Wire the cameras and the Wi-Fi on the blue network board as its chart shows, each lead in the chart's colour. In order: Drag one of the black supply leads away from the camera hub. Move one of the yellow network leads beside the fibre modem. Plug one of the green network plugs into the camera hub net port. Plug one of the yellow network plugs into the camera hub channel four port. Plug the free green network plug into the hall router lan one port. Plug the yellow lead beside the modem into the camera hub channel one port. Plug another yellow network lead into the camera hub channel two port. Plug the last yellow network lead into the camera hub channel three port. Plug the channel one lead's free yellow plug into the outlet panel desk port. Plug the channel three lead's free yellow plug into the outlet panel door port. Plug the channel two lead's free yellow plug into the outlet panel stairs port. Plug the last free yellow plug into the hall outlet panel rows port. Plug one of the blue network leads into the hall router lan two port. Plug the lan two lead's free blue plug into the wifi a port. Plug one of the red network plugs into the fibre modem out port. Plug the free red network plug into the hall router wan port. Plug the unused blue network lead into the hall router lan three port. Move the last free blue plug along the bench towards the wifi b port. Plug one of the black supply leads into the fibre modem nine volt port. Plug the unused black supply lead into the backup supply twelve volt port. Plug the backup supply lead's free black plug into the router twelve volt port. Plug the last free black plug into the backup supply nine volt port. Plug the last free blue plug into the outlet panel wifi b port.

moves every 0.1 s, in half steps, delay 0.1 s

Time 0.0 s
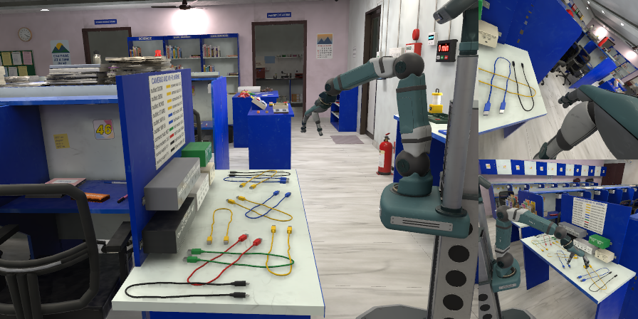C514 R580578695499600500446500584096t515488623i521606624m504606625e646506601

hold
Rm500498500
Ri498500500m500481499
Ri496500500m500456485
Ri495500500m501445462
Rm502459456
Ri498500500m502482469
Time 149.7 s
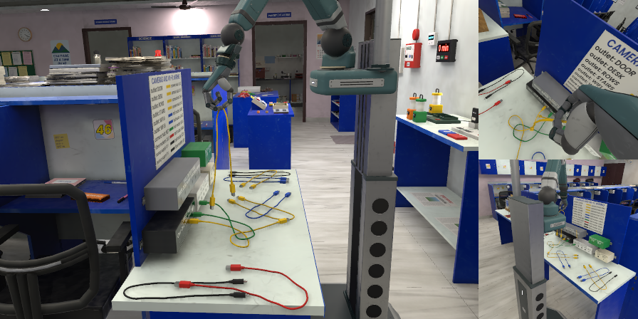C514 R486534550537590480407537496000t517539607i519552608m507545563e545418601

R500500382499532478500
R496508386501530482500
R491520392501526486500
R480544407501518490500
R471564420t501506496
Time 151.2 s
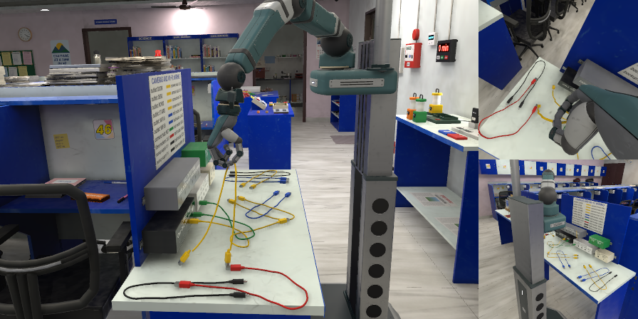C514 R498567504549583474417554513000t517539606i520552608m507544564e541454572

R564554500500490500500m500500502
R562558498500490500500
R560560498500490500500
R558562498500492500500
R556564498500492500500
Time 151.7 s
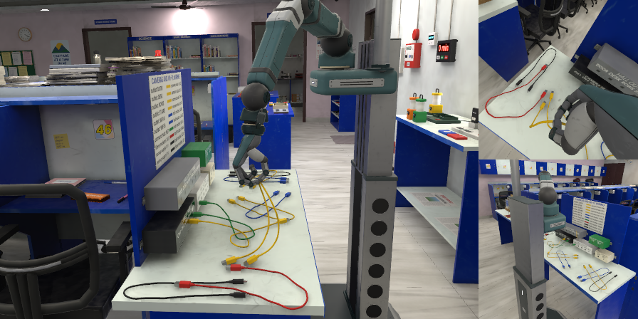C514 R514582504551583478416554505000t517539606i520552608m507544566e546459566

R554566498500492500500
R554566498500490500500
R552568499498490500500
R550568499498492500500
R548568499500492500500
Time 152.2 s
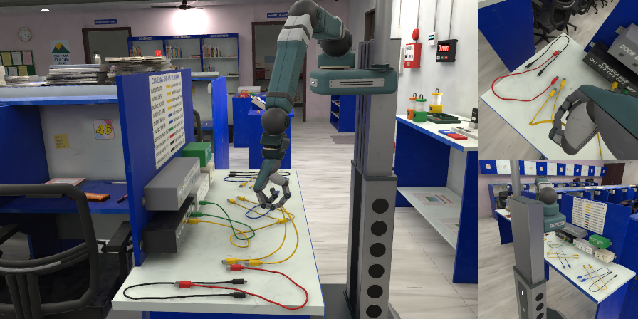C514 R528599503553583482416554498000t517539606i520552608m507544566e550470561

R548570499500492500500
R548570499500492500500
R546568499498492500500
R542564499498492500500
R538558499500494500500
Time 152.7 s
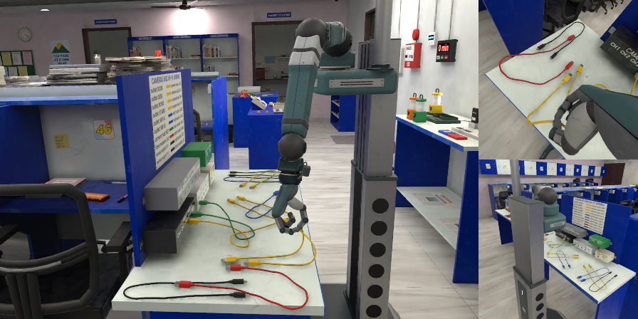C514 R540617503554583486416554492000t517539606i520552608m507544566e556484557

R534552500500494500500
R532544498498494500500
R526536498498494500500
R516522499
hold
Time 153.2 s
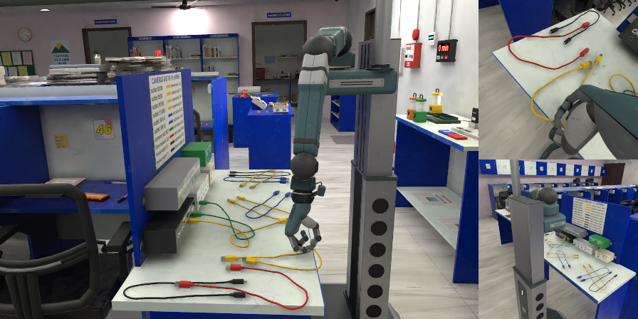C514 R548629503555583489417554487000t517539606i520552608m507544566e560494557

hold
hold
R504504500
R508510499
R508510501500498500500
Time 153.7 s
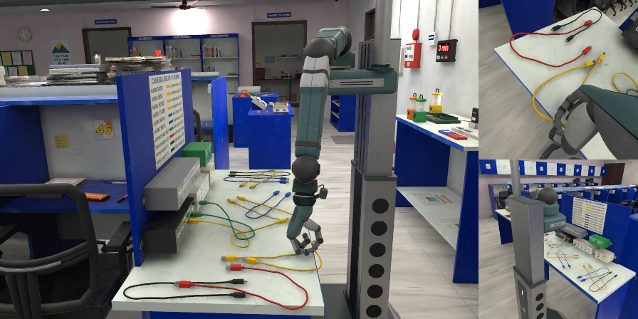C514 R549630503555583489417554487000t517539606i520552608m507544566e560495557

hold
hold
hold
Rt501503499i500498499
Rt500496503i499505503m499499502
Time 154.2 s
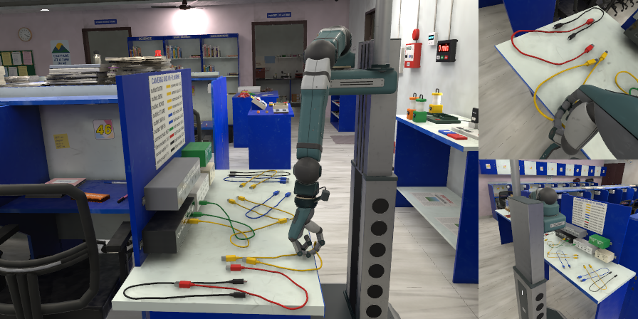C514 R549631503555583490417554487000t517539606i520552608m507544566e560496557

Rt498485507i496520507m499499505
Rt496473508i496528508m500498505
Ri497526505m500499504
Rt498483502i498524503m500501504
Ri498522502
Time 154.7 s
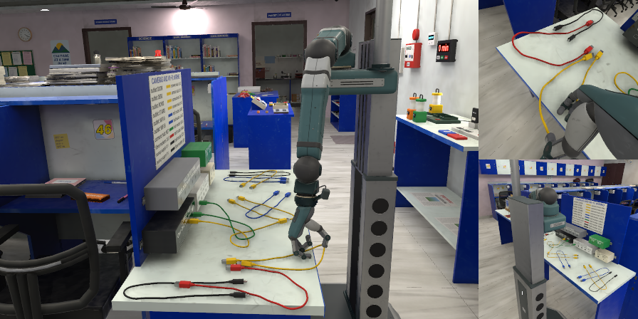C514 R549630503555583489416553486030t514512615i516572615m506543573e560495556

Rt501497501i498522501
R502510500t501500500i498524500
Rt500501500i498525500
Rt501500500i498526500
Ri498527500
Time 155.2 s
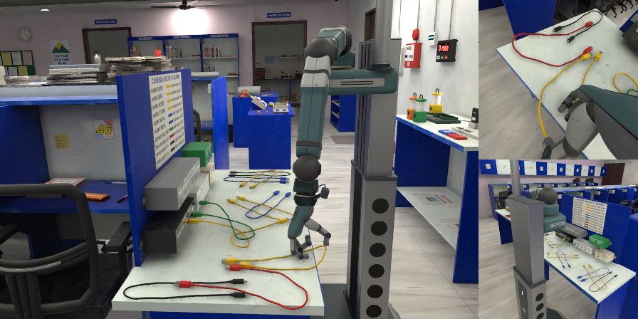C514 R549629503554583489416553486037t515509615i516577614m506544575e560494556

Ri498528500
Ri498529500
R506512500i498529500
R506508500i498530500
R506500502i498531499
R506488502i498530498
R506476500
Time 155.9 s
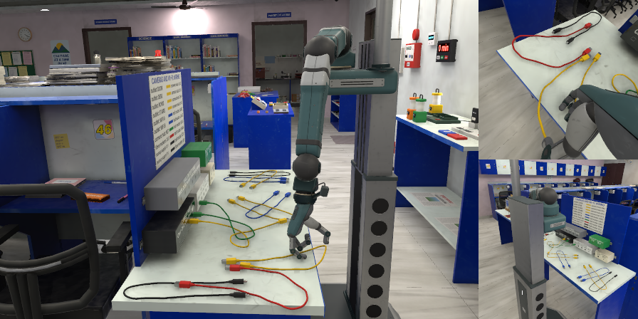C514 R549627503554583489416553486042t516509616i515588617m506544575e560491556

R506466500i498518497
R506462500i499505499
R506466498i501482502
R504476500i502477503
Ri502480501
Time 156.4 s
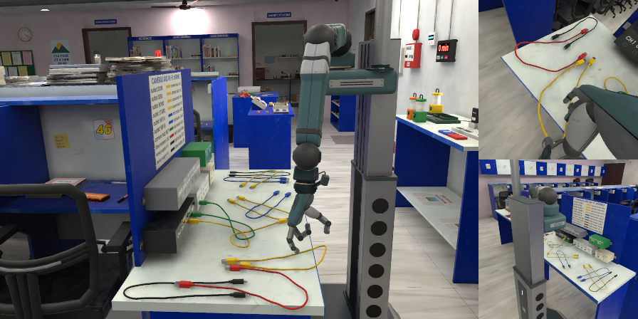C514 R549619503555583489417553487047t515509616i514599616m506544575e560483556

hold
R500500500
Ri500499500
R500496500500498500500
R496486500496488504500
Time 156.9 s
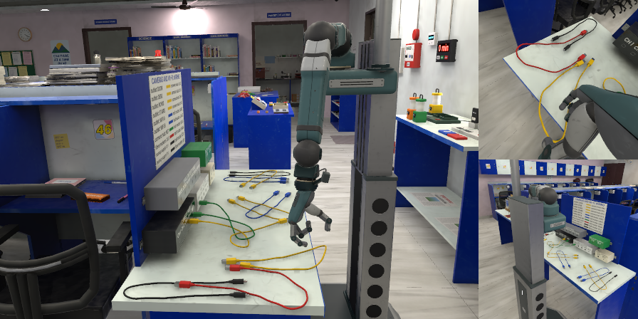C514 R549618503555583490417554487040t516509616i515584616m506544575e560482555

R490474499493474509500
R472462498487454519500
R452456495484438527500
R429462495482430537500
R413472492483428543500
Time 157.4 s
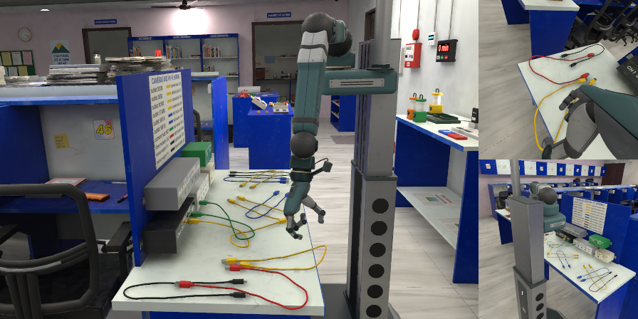C514 R542610502543590499421538452040t516509616i515584616m506544575e556474558

R405480492487430549500
R401482493490432555500
R401482493494432559500
R401482493498434564500
R403482494500438568500
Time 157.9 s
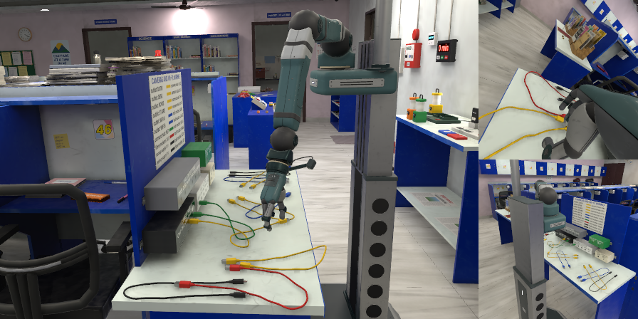C514 R515605500495600504457502410040t516509616i515584616m506544575e547475562

R403482494505442572500
R405482494509446572500
R414486496511452569500
R434488496508466556500
R456492499506478538500
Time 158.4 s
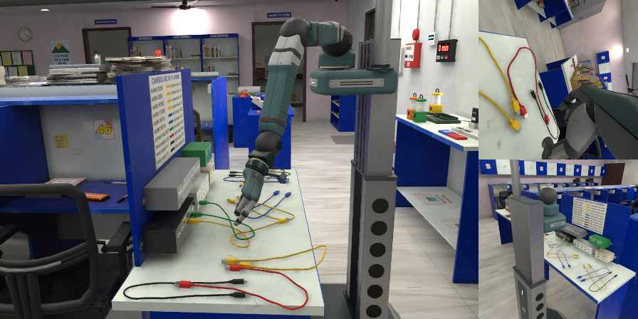C514 R492600498443582495502496400040t516509616i515584616m506544575e542479565

R476494500503490520500
hold
hold
R500500502500500500500
hold
R500508500e500510500
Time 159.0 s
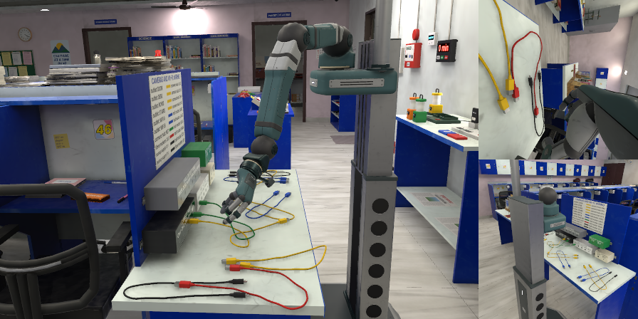C514 R485599498430571491513500401040t516509616i515584616m506544575e541482566

R500524500e500526500
R500542502e500542500
R500552500e500554500
R500554500e500554500
R500552500e500552500
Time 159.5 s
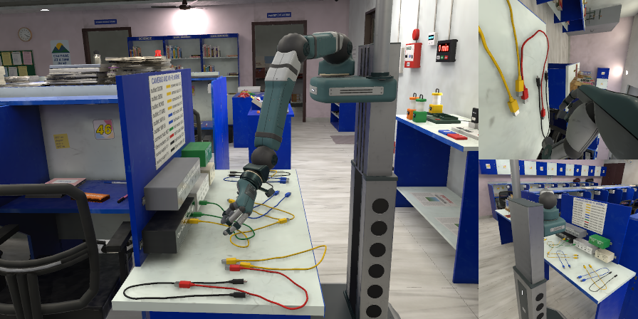C514 R485608498430571491513500401040t516509616i515584616m506544575e541490566

R500546500e500548500
R500540500e500542500
R500530500e500528498
Re500514498
hold
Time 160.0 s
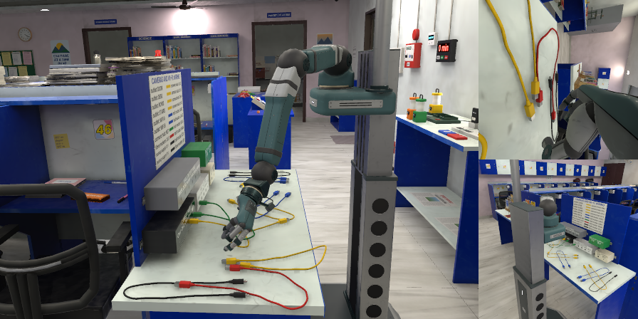C514 R485619498430571491513500401040t516509616i515584616m506544575e541502566

hold
hold
hold
R504514500t500505495i501493491
R508528499500498500500t501512491i501488491
R512540499t501512492i501489493
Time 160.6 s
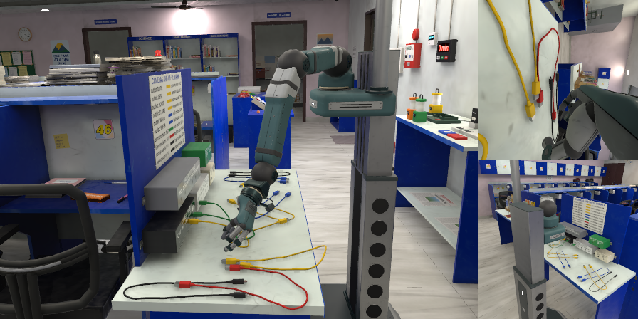C514 R485619497430571491513500401038t516510615i516582614m506544575e541503566

R512546499500498500500t501509495i501491498
R508546499t501504498
R504540500i500496500
R502532500i500498500
R502524500t500502500
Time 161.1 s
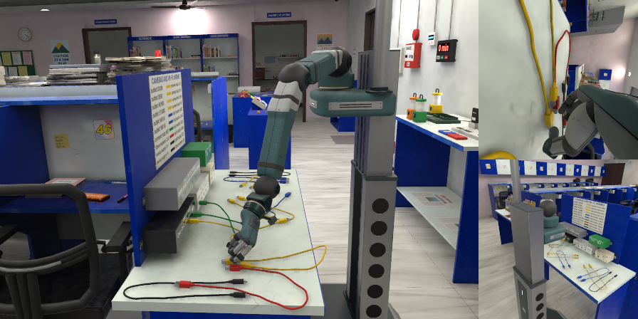C514 R487631497430571490514500401018t517523606i517568607m506544575e542515566

R502518502t500503500i500500501
Rt500501500i500499501m500500499
Rt500502499i500497500m500500497
Rt500505498i500496499
R501516508m500500498
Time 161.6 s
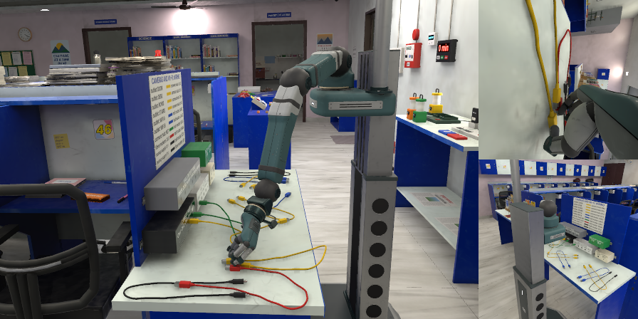C514 R487631496430571489513498401014t517525606i518565606m506544573e543516566

R499508508t500502500i500500501
R499496508t500497501i499504502m500500502
R500478506504498502500t500494502i499507503
R502460504i499507501m500500502
R502458504m500500501
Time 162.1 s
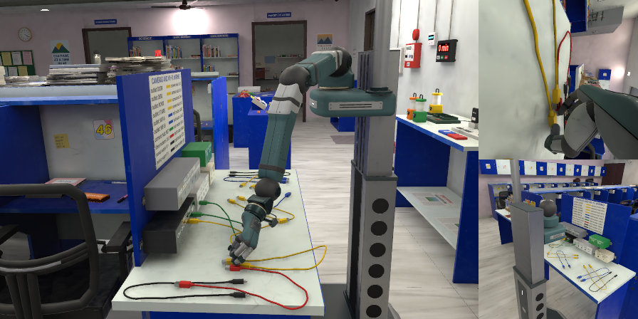C514 R488629497430571490514500401015t517526606i517568608m506544573e542510565

R502470502i500501500m500500501
R500486500
hold
R500500502
hold
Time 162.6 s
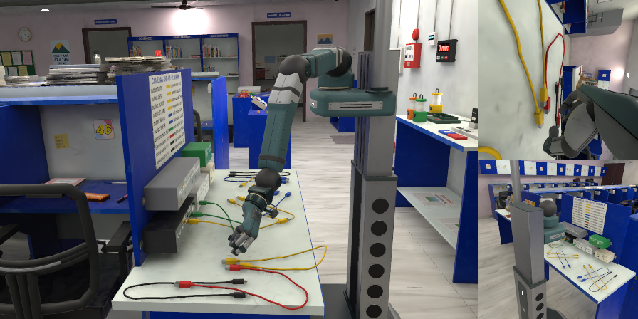C514 R488623497430571490515500401018t517524607i517570608m506544574e542506565

hold
hold
R498512502t500505500i500495500
R494524504
R494534504t500501500i500499500
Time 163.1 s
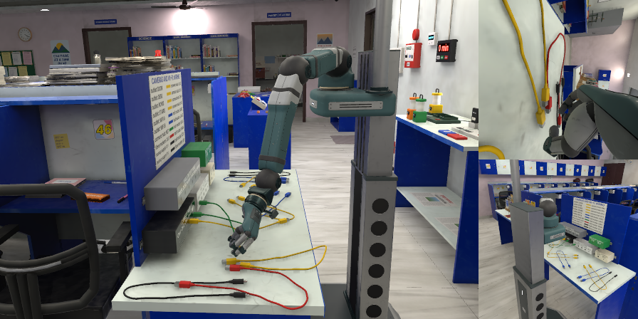C514 R488626498430571490514500401013t517527607i517566608m506544574e542508565

R498538502t500503499i500498499m500500498
R500534502t500498500i500499500m500499500
R500526502t500500499i501496499m500500499
R500516502t500501500i500499500m500500501
hold
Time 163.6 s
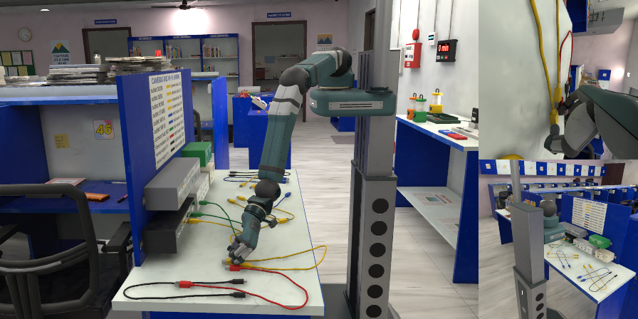C514 R488631498429570489514499401011t517528606i518564607m506543573e542515566

Rt500504499i500497500m500500498
Rt501505498i501496499m500500497
Rt500494501i499507502m500500501
R498506506i499510502
R498494506t499493501i498512502
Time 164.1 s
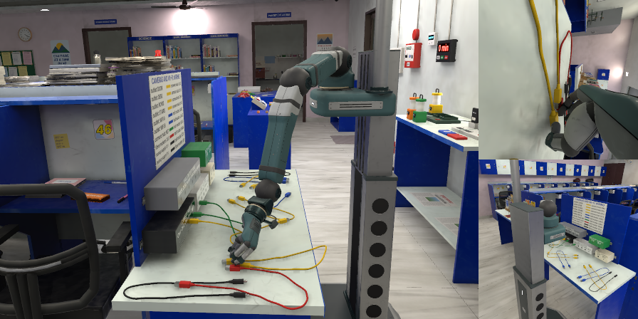C514 R488632498430570489514498401013t517526606i518565606m506543573e543515566

R498476500i499510502
R500458500
R502458502i500498500
R502470500i500496499
R502488498
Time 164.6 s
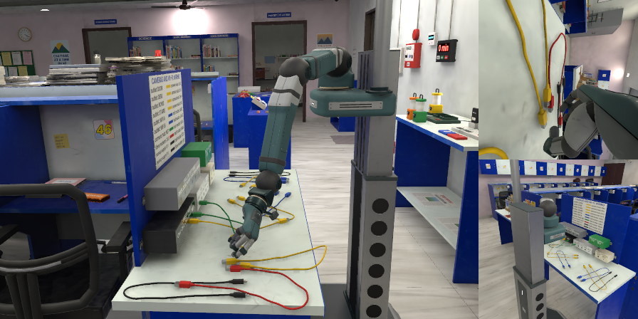C514 R489625498430571490515500401019t517524606i517573608m506543574e542508565

Ri500498500
R500500502
hold
hold
hold
R496510502500498504500t501504500i501495500
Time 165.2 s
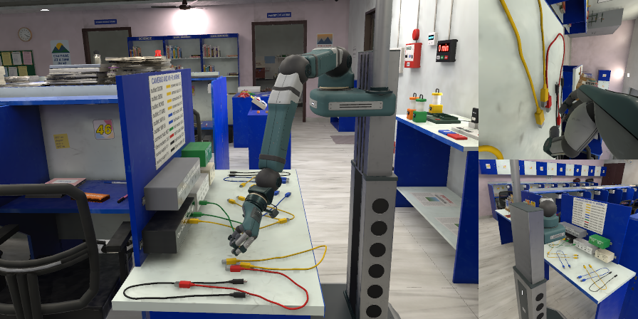C514 R489624497430571490515500401018t517524606i517570608m506543574e542506565

R492522503499496508500
R494534502499496508500
R496540502t500501500i500499500
R498536502i500498499m500500499
R500526502t500501500i500499500m500501500
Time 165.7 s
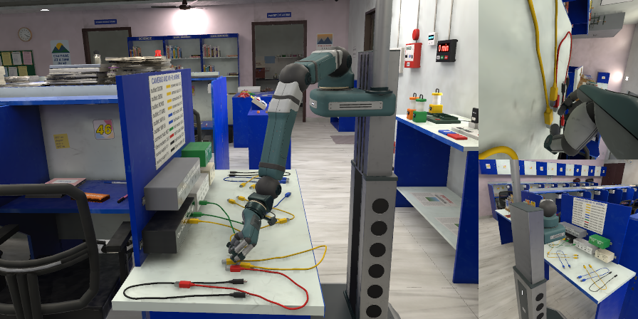C514 R487631498427567488516500401012t517528606i518565608m506543574e542515566

R502516502500500500500t500500499i500498500
Rt500502499i500497499m500500498
Rt500501501i500501501m500500501
Rt500500501m500500501
R498514506t500494501i499509502
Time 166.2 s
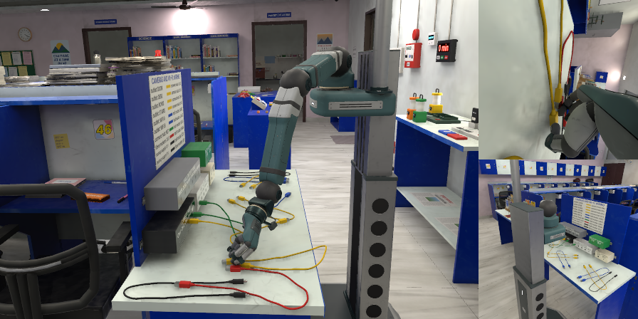C514 R488631497427567487516498401009t517529606i518562606m506544573e543517566

R498506506i499510502
R498494504i499511502
R498476502504498502500i499508501
R500458500i500503500
R502458502i500498499
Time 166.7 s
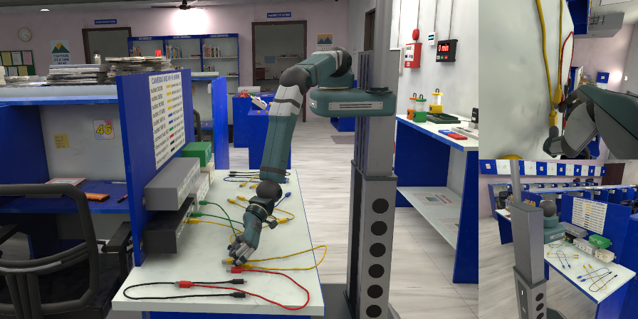C514 R488629497427567487517500401020t517524607i517574609m506544574e542511565

R502472500i500496499
R502486498
hold
R500498502500500500500i500499500
hold
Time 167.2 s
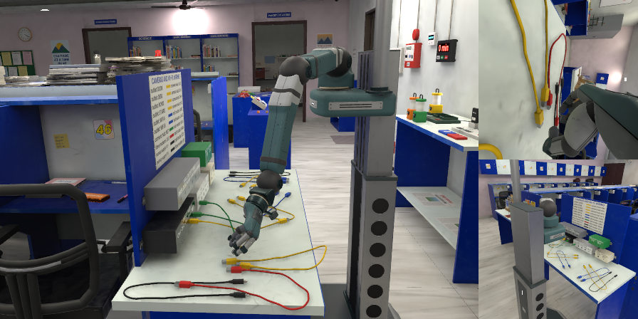C514 R489623497427567487517500402019t517523607i517571608m506544574e542507565

hold
hold
R518500505501502492500
R541500509501506482500
R569500515502510470500
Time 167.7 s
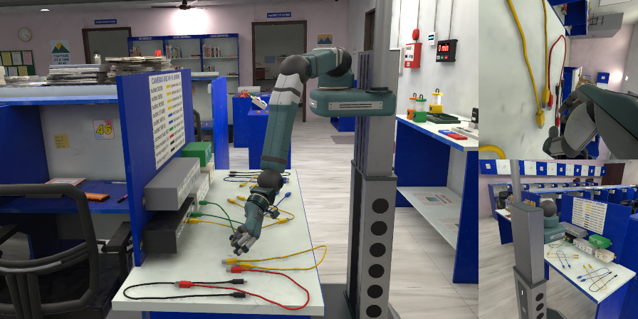C514 R493624498431571489516500401019t517523607i517570608m506544574e543504564

R586502520503514462500
R577502519506514466500
R557502514504510474500
R531500508503506486500
hold
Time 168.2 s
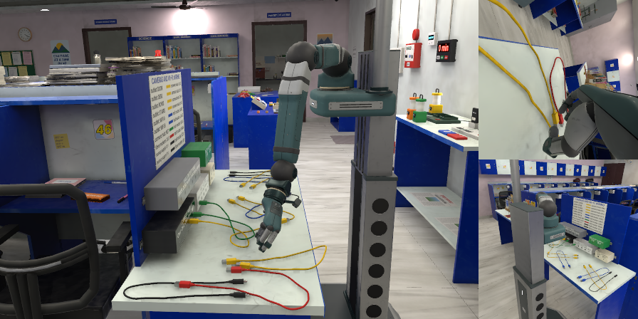C514 R509625502449586497506500400019t517523607i517570608m506544574e548496562

R502500500
hold
hold
hold
R506512496t500505500i500495500
R510524493500498500500
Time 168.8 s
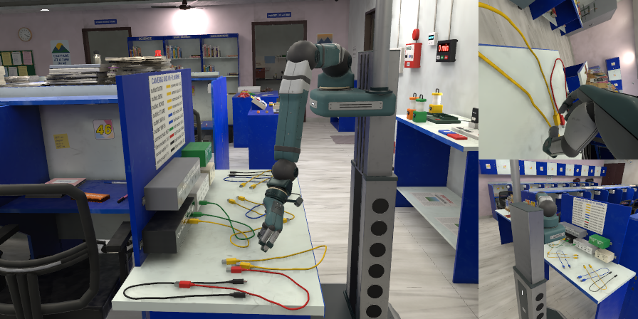C514 R510625502450586497506500400018t517523607i517570608m506544574e548496562

R512536493i500495500
R512542493500498500500i500496500
R508536495500498500500t500501500
R504524498t500502500i500498500
R502512500t500499500
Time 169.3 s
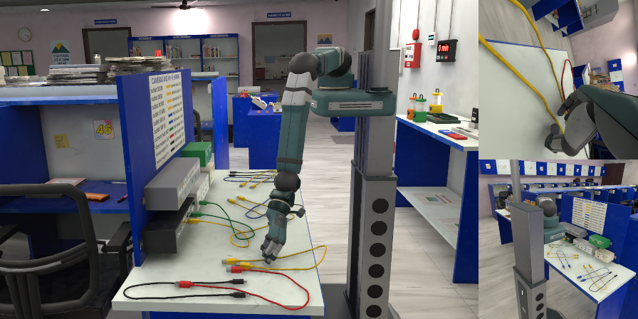C514 R512634501450587496508500400010t517529607i518563608m506544574e549504561

Rt500501499i500497499m500500499
Rt501504498i501495498m500500497
Rt501505498i501495498
Ri501495499m500500497
Rt501503500m500500497
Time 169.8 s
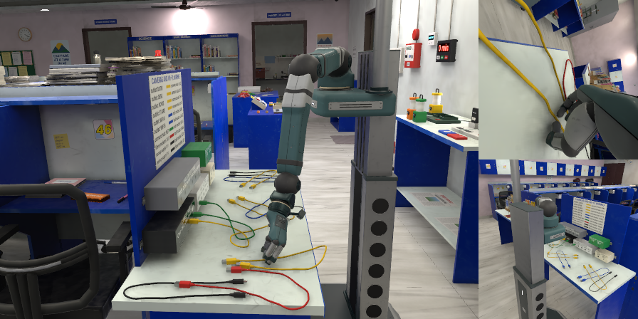C514 R512634500450587496508500400003t518533605i519558606m506544572e549506561

Rt500503500i500497500m500500497
Ri500497500m500500497
Rt500503499i500497500m500500497
Ri500497500m500500497
Rt500503500i500497500m500500497
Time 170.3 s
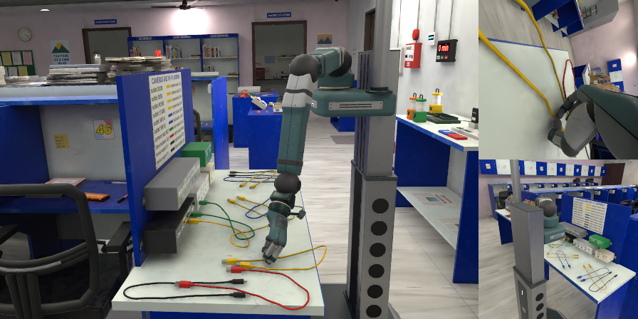C514 R512634500450587496508500400000t518538604i519554605m507544566e549506561

R500496502i500497500m500500497
R500492502t500502500i500497500m500501498
R500492502t500502499m500501498
R498494500t500501500i500498500
Ri500499500m500500501
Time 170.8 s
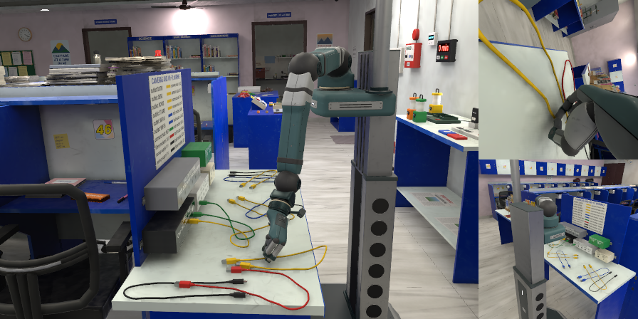C514 R512633501450587496508500400000t518538605i519552606m507545563e549504561

Rm500499503
Ri500499500
Rm500500502
R500492500
R500480500m500500501
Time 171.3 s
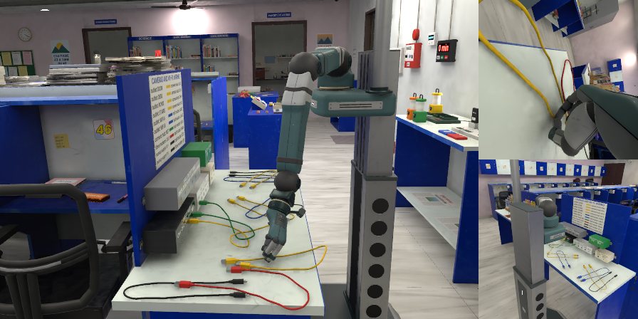C514 R512633501450587496508500400000t518538605i519552607m507544566e549504561

R492474505500502500500
R481476513500504500500
R461486523500508500500
R446498532500512500500
R444510532500512500500
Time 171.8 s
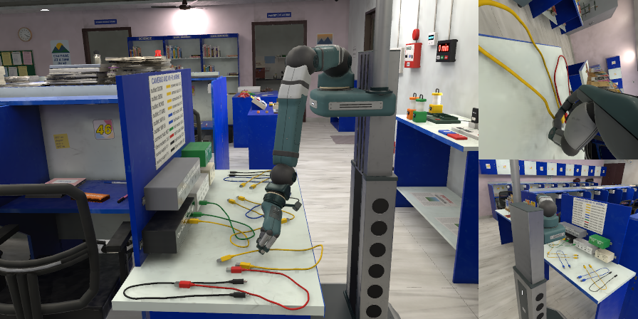C514 R505628505450587499503500400000t518538605i519552607m507544566e545499563

R456520527500510500500
R473526518500506500500
R487522509
R496514504
hold
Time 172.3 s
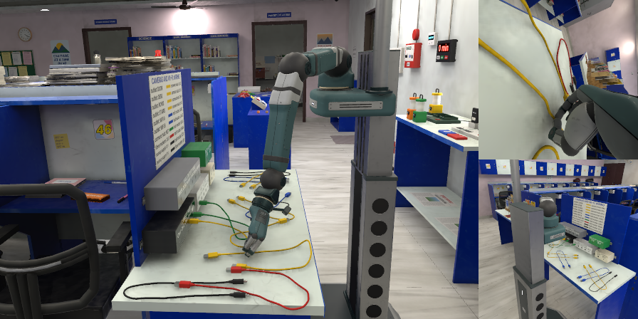C514 R499633509450587501498500400000t518538605i519552607m507544566e542505565

Ri500498500
R500500500
Rt500502500
hold
Rt500500501i500501501m500500501
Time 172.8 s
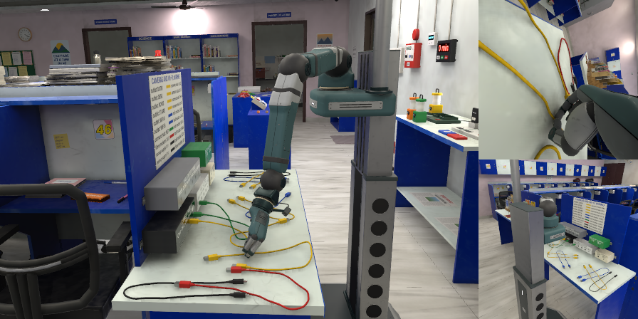C514 R499634509450587501498500400000t518538606i519551608m507544566e542505565

Rt499489506i498513505m500499503
Rt497478508i497527508m500498504
Rt498474508i496528507m499500507
Rt498479504i497527504
Rt498482502i498521502
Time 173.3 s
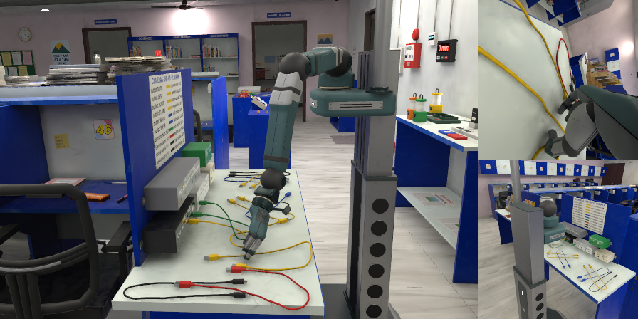C514 R499632508450586501498500400030t514516614i515579615m506543573e542504565

Rt498485501i499516501
Rt499488501
Rt501493500i501505500
Ri502501500
Rt505499500i502499501
Rt506501500i502498501
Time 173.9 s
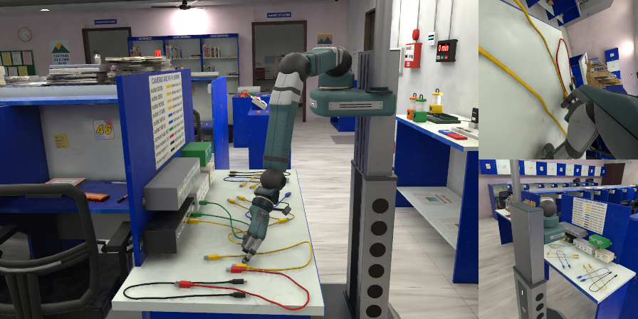C514 R499632508450586501498499400050t512502615i514592616m506544574e542504565

Rt506503500i502496501
Rt506504501i502495501
Rt506505501i502493501
Rt506505501i502492501
R500506502t506505500i502493501
R500500500t506505499i501494500
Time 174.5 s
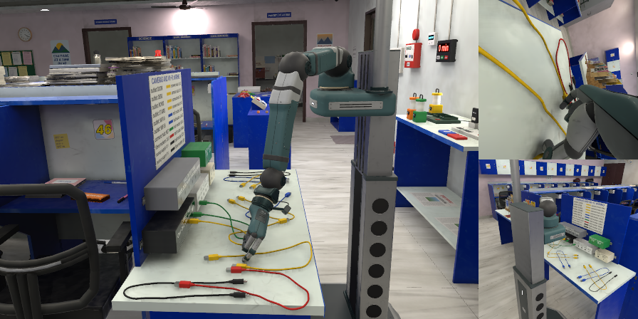C514 R498632509450586501498500400042t515508616i515586617m506544574e542504565

R502490500i501495499
R502474500
R500460502t499499500i500501499
R500454500t497498500i499503500
R500462500t496498500
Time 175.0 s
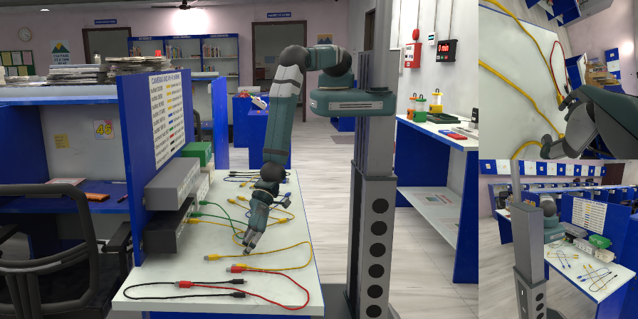C514 R499625509450586501498500400038t518510615i516583616m506544574e542496565

R500472500
R498484502
hold
hold
hold
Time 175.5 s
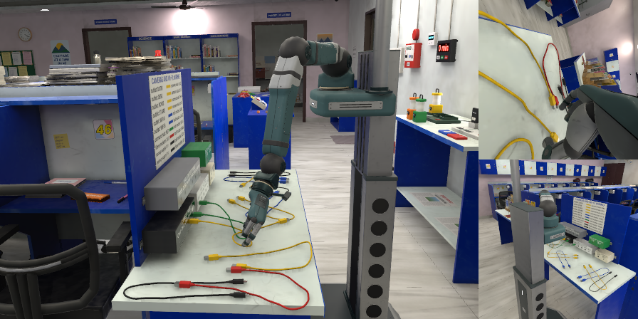C514 R499621509450587501498500400040t515509615i515584616m506544574e542492565

hold
hold
hold
R500500502
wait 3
R490490497500498504500t501511492i501488491
R476480494499496510500t501513491
R451476487497492520500t501511493i501490493
R431484483498490526500t500502499i500501499
